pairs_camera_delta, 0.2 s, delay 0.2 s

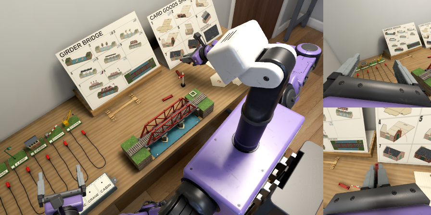R 116 -241 1200, -60 1 80, 57 -70 44, 11. L -306 202 733, -38 -67 64, 90 -10 42, 94. Base. Camera 964, -9 -58 -81

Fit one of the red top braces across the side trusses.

R: position x=-63 y=+62 z=-83 rotation rx=+0.2 ry=+2.8 rz=+4.1 grip=-11 | L: position x=+0 y=+0 z=+0 | base forward=+0 left=+0 turn_left=+0.0
